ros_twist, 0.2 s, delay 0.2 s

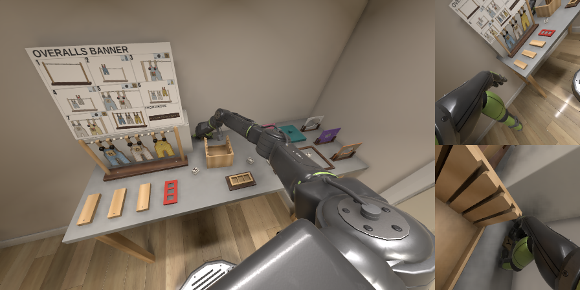R 685 -282 -2, 31 -16 -94, 45 89 0, 21, tips 17 22 106, 17 72 108, 6 44 74, -10 40 66, -21 39 59. L 328 483 239, 0 -1 -100, -81 58 -1, 96, tips 15 12 123, 21 -106 124, 4 -106 125, -13 -107 122, -28 -104 102. Base. Head -30 44. Camera 94 -39 563, 62 -36 -69, -49 -87 0

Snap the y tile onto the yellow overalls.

right_twist: {linear: {x: 0.000, y: 0.000, z: 0.000}, angular: {x: 0.00, y: 0.00, z: 0.00}}
right_gripper: {position: 0.013}
right_thumb: {thumb_x: 0.000, thumb_y: 0.000, thumb_z: 0.000}
right_index: {index_x: 0.002, index_y: -0.015, index_z: -0.002}
right_middle: {middle_x: 0.000, middle_y: 0.000, middle_z: 0.000}
right_ring: {ring_x: 0.000, ring_y: 0.000, ring_z: 0.000}
right_little: {little_x: 0.000, little_y: 0.000, little_z: 0.000}
left_twist: {linear: {x: 0.000, y: 0.000, z: 0.000}, angular: {x: 0.00, y: 0.00, z: 0.00}}
left_gripper: {position: 0.096}
left_thumb: {thumb_x: 0.000, thumb_y: 0.000, thumb_z: 0.000}
left_index: {index_x: 0.000, index_y: 0.000, index_z: 0.000}
left_middle: {middle_x: 0.000, middle_y: 0.000, middle_z: 0.000}
left_ring: {ring_x: 0.000, ring_y: 0.000, ring_z: 0.000}
left_little: {little_x: 0.000, little_y: 0.000, little_z: 0.000}
cmd_vel: {linear: {x: 0.000, y: 0.000}, angular: {z: 0.00}}
head: {pan: 0.00, tilt: 0.00}
